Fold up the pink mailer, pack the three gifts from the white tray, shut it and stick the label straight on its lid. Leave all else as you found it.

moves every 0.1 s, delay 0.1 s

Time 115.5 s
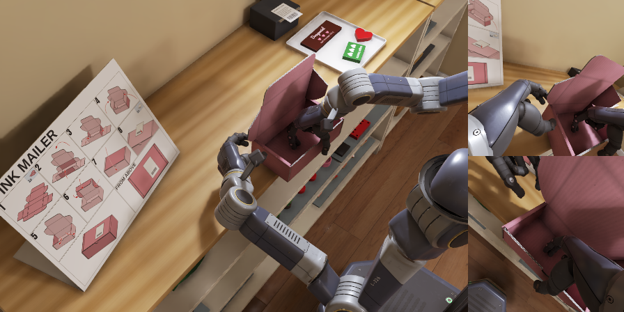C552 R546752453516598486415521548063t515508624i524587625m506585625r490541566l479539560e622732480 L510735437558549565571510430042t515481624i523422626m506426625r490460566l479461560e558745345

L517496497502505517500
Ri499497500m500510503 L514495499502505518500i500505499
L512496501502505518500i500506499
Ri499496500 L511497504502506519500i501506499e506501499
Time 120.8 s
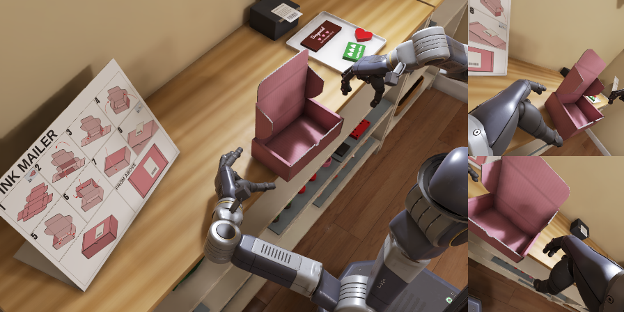C552 R579727479500600500425500567060t515510624i524585625m506584625r490541566l479539560e656716501 L507742427569530566567507426096t515513623i524394624m506394625r490460566l479461560e560745346

R525499544501511501500e544497493
R524498543502510501500e538502488 L501500499
R524498543502510501500e533502487
R524499543501511501500e529502486
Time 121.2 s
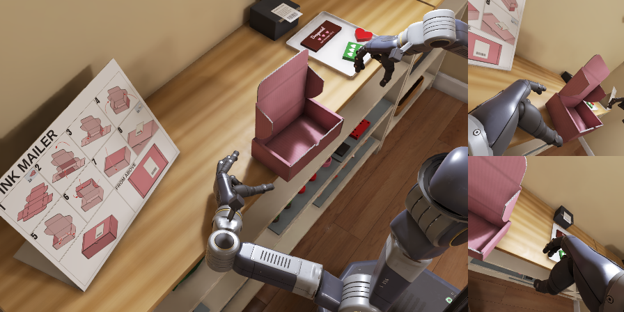C552 R590726499499600502437498578060t515510624i524585625m506584625r490541566l479539560e674716497 L507743427569525568569505428096t515513623i524394624m506394625r490460566l479461560e561746346

R524499543501511501500e525502487
R524499543502510501500e521501488
R524499543502510501500e518500490
R525498544502511501500e514499492
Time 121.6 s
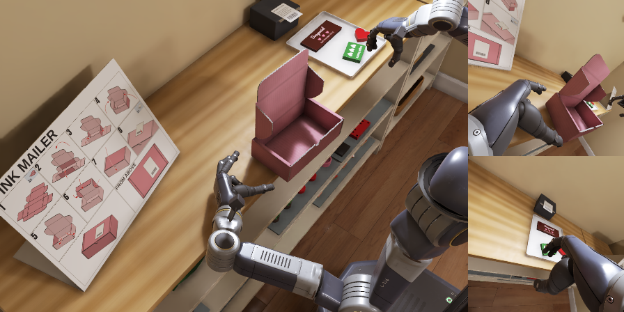C552 R600726518497600503450496587060t515510624i524585625m506584625r490541566l479539560e683716491 L507743427569525568569505428096t515513623i524394624m506394625r490460566l479461560e561746346

R523498540502510501500e510498494
R514499524502506500500
R505499507501502500500
hold
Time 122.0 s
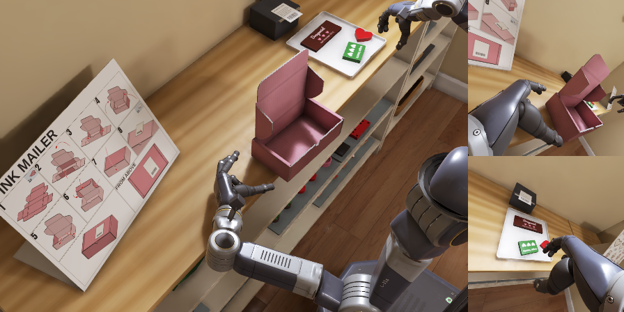C552 R608726532497600505461494592060t515510624i524585625m506584625r490541566l479539560e686716489 L507743427569525568569505428096t515513623i524394624m506394625r490460566l479461560e561746346

hold
hold
R500500499
L501499499
R499499498 L501498498
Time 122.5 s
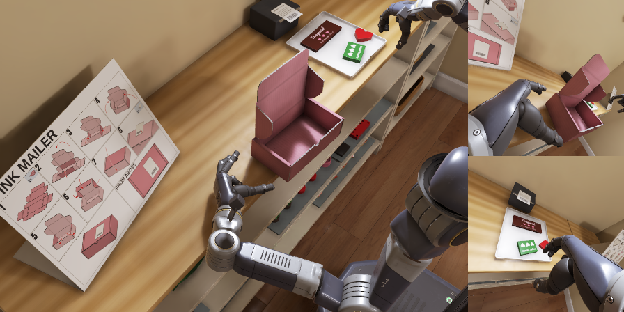C552 R608726532497600506461494592060t515510624i524585625m506584625r490541566l479539560e686716489 L507743427569525568569505428096t515513623i524394624m506394625r490460566l479461560e561746346

hold
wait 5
R501500499
Lt500503499i500496498m500498499r500500501
Lt499510495i499488493m500491496r499499515l500501505
